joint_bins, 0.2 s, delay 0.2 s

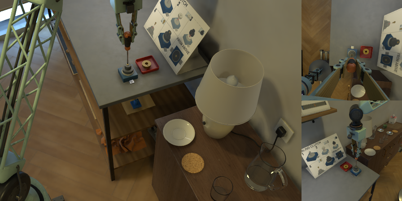R joints -43 38 86 -1 58 136, 648 568 252, -1 -4 -100, 100 -3 -1, 32. Torso joints 147. Camera 251 -539 1266, 27 56 -78, 92 -39 4

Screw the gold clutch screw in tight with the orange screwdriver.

129 127 127 130 131 165 0 128
